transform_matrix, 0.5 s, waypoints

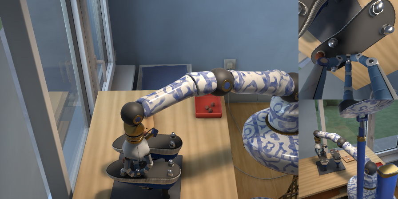R 625 303 176, 1 0 -100, -31 95 0, 12, tips 0 -14 145, 12 7 146, -12 7 146. Base. Camera 473 1354 1278, 7 -80 -60, -100 -5 -6
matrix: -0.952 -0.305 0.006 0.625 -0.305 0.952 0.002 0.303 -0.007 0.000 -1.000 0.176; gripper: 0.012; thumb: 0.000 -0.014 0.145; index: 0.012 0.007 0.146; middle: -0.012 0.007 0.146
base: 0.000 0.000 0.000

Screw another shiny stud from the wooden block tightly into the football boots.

matrix: -0.683 0.730 0.005 0.625 0.730 0.683 0.001 0.303 -0.003 0.004 -1.000 0.175; gripper: 0.000; thumb: 0.000 -0.003 0.140; index: -0.003 -0.002 0.137; middle: 0.003 -0.001 0.137
